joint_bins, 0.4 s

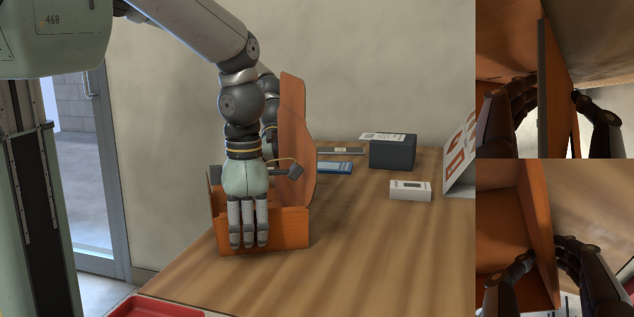R joints 95 16 -127 88 -55 6 -132, 538 -111 792, 1 -2 -100, 42 -91 2, 27, tips 0 -39 144, 23 5 146, 0 6 147, -23 7 147. L joints 48 56 -82 97 -24 16 -54, 514 110 800, 21 -81 -55, 98 17 13, 53, tips 0 35 145, 23 -35 146, 0 -36 146, -23 -36 146. Torso joints 734. Base. Camera 793 -760 1135, -36 89 -28, 93 37 -5

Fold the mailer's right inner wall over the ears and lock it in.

128 116 125 125 118 121 137 25 128 128 128 128 128 128 128 127 127 128 127 127 128 128 128 128 128 128 128 75 128 128 128 128 128 128 128 128 128 128 128 128 128 128 128 128
